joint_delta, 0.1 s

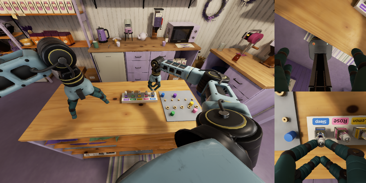R joints 58 66 -64 81 -101 85 133, 488 -437 117, 0 0 -100, 51 86 0, 10, tips 19 -11 131, 19 15 131, -19 6 130, -19 -6 130. L joints 104 18 -86 96 -76 97 -10, 409 8 313, 0 0 -100, 0 -100 0, 112, tips 19 66 131, 19 -66 131, -19 -66 131, -19 66 131. Torso joints 834. Head -33 47. Camera 112 -37 637, 57 -37 -73, -54 -84 0

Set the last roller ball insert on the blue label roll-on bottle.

R494499498496499491499490t500505498i500491497m500494497r500506497
